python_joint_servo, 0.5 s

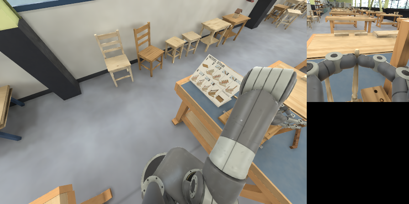R joints -17 49 -33 117 51 -73 122, 738 -253 296, 81 -58 0, -58 -81 0, 0, tips 0 -14 158, 30 100 174, 0 9 160, -30 101 174. Torso joints 871. Base. Camera -6 200 866, 42 33 -84, 62 -78 0
arm.servo_j([-0.292, 0.852, -0.569, 2.049, 0.886, -1.273, 2.129])
arm.gripper.move(0.000)
arm.move_thumb(0.000, -0.014, 0.158)
arm.move_index(0.030, 0.100, 0.174)
arm.move_middle(0.000, 0.009, 0.160)
arm.move_ring(-0.030, 0.101, 0.174)
torso.move(0.871)
base.move(0.000, 0.000, 0.000)

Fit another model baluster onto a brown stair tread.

arm.servo_j([-0.299, 0.876, -0.563, 2.032, 0.936, -1.275, 2.114])
arm.move_thumb(0.000, -0.011, 0.156)
arm.move_index(0.030, 0.101, 0.173)
arm.move_middle(0.000, 0.004, 0.156)
